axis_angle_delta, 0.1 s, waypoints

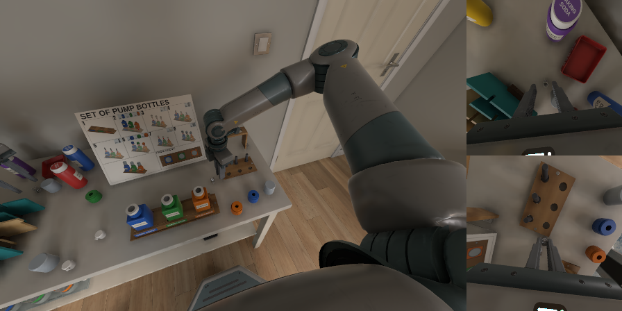R 538 -101 838, 0 0 -100, -97 -25 0, 15. L 716 630 857, -1 0 -100, 81 -59 0, 42. Base. Camera 155 -24 1381, 64 -22 -74, -32 -95 1

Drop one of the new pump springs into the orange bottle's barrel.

right position: -2.4 2.5 6.6; rotation: -0.03 -0.99 0.10 0.2; gripper: 1.3
left position: 0.0 0.0 0.0; rotation: 0.17 -0.67 0.73 0.5
base: 0.0 0.0 0.0
